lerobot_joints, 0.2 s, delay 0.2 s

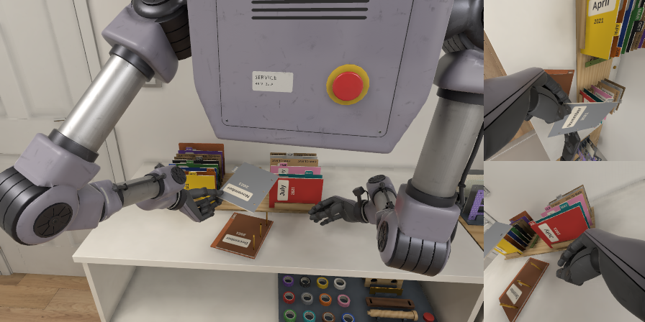R joints -12 -5 93 59 -59 -6, 352 -32 82, -19 86 -47, 98 14 -15, 4, tips 15 37 125, 21 57 125, 5 57 125, -12 57 122, -30 58 110. L joints -51 23 125 54 -26 110, 260 240 175, 69 -72 -2, -21 -23 95, 0, tips 15 -41 124, 21 -54 125, 5 -53 125, -12 -43 56, -28 -40 52. Torso joints 713. Base. Camera -479 -27 690, 86 23 -46, 25 -97 -2
{"right_j1.pos": -12.3, "right_j2.pos": -4.8, "right_j3.pos": 92.6, "right_j4.pos": 58.7, "right_j5.pos": -59.5, "right_j6.pos": -5.8, "right_grip.pos": 5, "right_thumb_x.pos": 15.1, "right_thumb_y.pos": 37.1, "right_thumb_z.pos": 124.6, "right_index_x.pos": 21.3, "right_index_y.pos": 56.6, "right_index_z.pos": 125.3, "right_middle_x.pos": 5.0, "right_middle_y.pos": 56.5, "right_middle_z.pos": 124.9, "right_ring_x.pos": -11.6, "right_ring_y.pos": 56.9, "right_ring_z.pos": 121.7, "right_little_x.pos": -30.3, "right_little_y.pos": 57.7, "right_little_z.pos": 109.5, "left_j1.pos": -50.7, "left_j2.pos": 22.9, "left_j3.pos": 125.2, "left_j4.pos": 53.7, "left_j5.pos": -25.5, "left_j6.pos": 109.9, "left_grip.pos": 0, "left_thumb_x.pos": 14.7, "left_thumb_y.pos": -41.5, "left_thumb_z.pos": 123.5, "left_index_x.pos": 21.0, "left_index_y.pos": -53.7, "left_index_z.pos": 125.1, "left_middle_x.pos": 5.0, "left_middle_y.pos": -52.5, "left_middle_z.pos": 124.9, "left_ring_x.pos": -11.7, "left_ring_y.pos": -42.6, "left_ring_z.pos": 56.0, "left_little_x.pos": -27.6, "left_little_y.pos": -39.6, "left_little_z.pos": 51.7, "t1.pos": 713.0, "forward.pos": 0.0, "left.pos": 0.0, "turn_left.pos": 0.0}

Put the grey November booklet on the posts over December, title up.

{"right_j1.pos": -12.4, "right_j2.pos": -4.8, "right_j3.pos": 92.6, "right_j4.pos": 58.7, "right_j5.pos": -59.4, "right_j6.pos": -5.9, "right_grip.pos": 5, "right_thumb_x.pos": 15.2, "right_thumb_y.pos": 37.1, "right_thumb_z.pos": 124.7, "right_index_x.pos": 21.2, "right_index_y.pos": 56.7, "right_index_z.pos": 125.0, "right_middle_x.pos": 5.0, "right_middle_y.pos": 55.7, "right_middle_z.pos": 124.9, "right_ring_x.pos": -11.9, "right_ring_y.pos": 57.0, "right_ring_z.pos": 121.7, "right_little_x.pos": -30.6, "right_little_y.pos": 58.1, "right_little_z.pos": 109.5, "left_j1.pos": -48.6, "left_j2.pos": 20.7, "left_j3.pos": 115.5, "left_j4.pos": 64.9, "left_j5.pos": -25.5, "left_j6.pos": 106.3, "left_grip.pos": 0, "left_thumb_x.pos": 20.2, "left_thumb_y.pos": -73.7, "left_thumb_z.pos": 106.4, "left_index_x.pos": 20.0, "left_index_y.pos": -35.7, "left_index_z.pos": 116.8, "left_middle_x.pos": 5.0, "left_middle_y.pos": -37.0, "left_middle_z.pos": 115.0, "left_ring_x.pos": -11.6, "left_ring_y.pos": -42.6, "left_ring_z.pos": 55.9, "left_little_x.pos": -27.4, "left_little_y.pos": -39.6, "left_little_z.pos": 51.6, "t1.pos": 713.0, "forward.pos": -0.1, "left.pos": 0.2, "turn_left.pos": 0.0}
